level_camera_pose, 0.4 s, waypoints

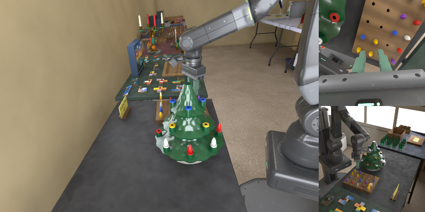R 117 352 713, 0 100 -1, -41 1 91, 28. Base. Camera 478, -5 50 86, 100 9 0
R529588428500600499459501591028 B500500500

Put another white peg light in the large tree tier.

R518597452500600500439500579028
